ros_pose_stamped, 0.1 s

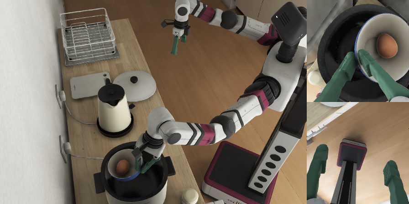R 526 37 254, 0 0 -100, 0 -100 0, 100. L 347 709 248, 14 38 -91, 98 8 19, 3. Camera 76 1122 1126, 32 -59 -74, -87 -49 1
right_pose: {position: {x: 0.5262, y: 0.0371, z: 0.2545}, orientation: {x: 1.000, y: 0.000, z: -0.001, w: 0.000}}
right_gripper: {position: 0.1000}
left_pose: {position: {x: 0.3472, y: 0.7091, z: 0.2484}, orientation: {x: -0.650, y: -0.731, z: -0.193, w: 0.075}}
left_gripper: {position: 0.0031}

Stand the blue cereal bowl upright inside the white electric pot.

right_pose: {position: {x: 0.5259, y: 0.0371, z: 0.2547}, orientation: {x: 1.000, y: 0.000, z: 0.000, w: 0.000}}
left_pose: {position: {x: 0.3469, y: 0.7101, z: 0.2152}, orientation: {x: -0.652, y: -0.734, z: -0.184, w: 0.046}}
left_gripper: {position: 0.0002}
